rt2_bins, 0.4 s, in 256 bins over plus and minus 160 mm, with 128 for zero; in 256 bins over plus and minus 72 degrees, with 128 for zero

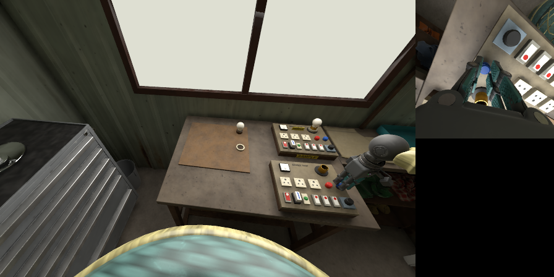R 561 -506 84, 0 1 -100, -36 93 1, 19. Base. Camera 130 13 691, 70 12 -71, 17 -99 0

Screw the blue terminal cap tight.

0 128 128 128 128 128 94 221 128 128 128
